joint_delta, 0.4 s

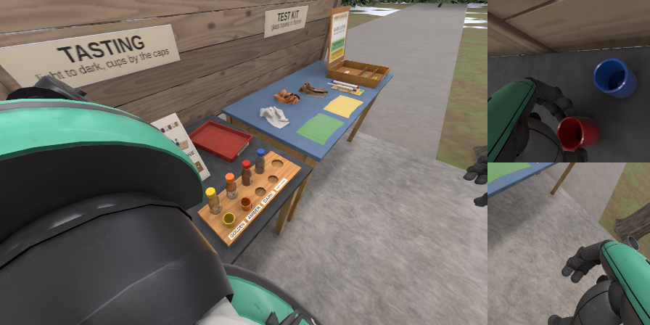R joints 81 49 -68 110 -121 81 -130, 519 -135 312, 0 0 -100, 99 14 0, 50, tips 15 14 124, 24 79 125, 6 79 126, -10 40 66, -21 39 59. L joints 35 93 -97 46 111 -54 87, 58 810 40, 3 -22 -97, 72 -67 18, 39, tips 15 -19 125, 24 -73 126, 6 -72 126, -10 -40 66, -22 -39 60. Torso joints 347. Base. Head 45 45. Camera 73 58 584, 48 50 -72, 71 -71 -3

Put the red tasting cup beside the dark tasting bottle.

R500500500500500500500499t500500500i500501500m500500500r500500500l500500499 L500500500500500500500483t500495499i500505499m500508500r500500500l500500500 B500500500
